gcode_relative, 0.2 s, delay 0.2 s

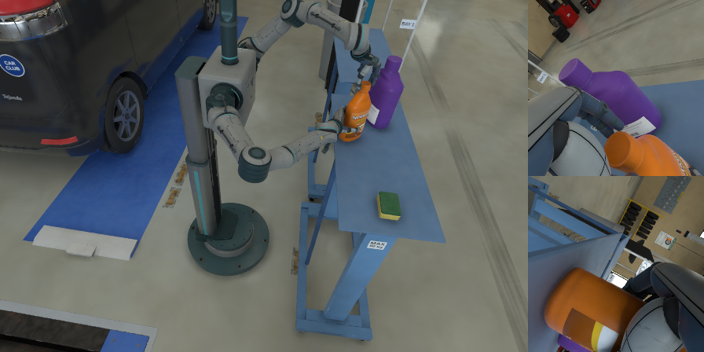R 566 -2 1066, 86 43 -27, -45 89 -1, 56, tips 15 14 122, 21 84 123, 4 85 123, -12 85 120, -29 103 97. L 566 0 1247, 1 1 -100, -67 -74 -1, 49, tips 15 -15 122, 24 -79 123, 7 -80 123, -9 -31 78, -18 -32 70. Camera 373 -1104 1845, -10 68 -73, 98 19 4

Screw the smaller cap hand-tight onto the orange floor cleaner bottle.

T1 G91 G1 X0.0 Y0.0 Z0.0 A0.0 B0.0 C0.0 S41.0
T2 G91 G1 X0.0 Y0.0 Z0.0 A0.0 B0.0 C0.0 S38.3
T2 M100 (index) 0.0 2.6 0.0
T2 M100 (middle) 0.0 2.6 0.0
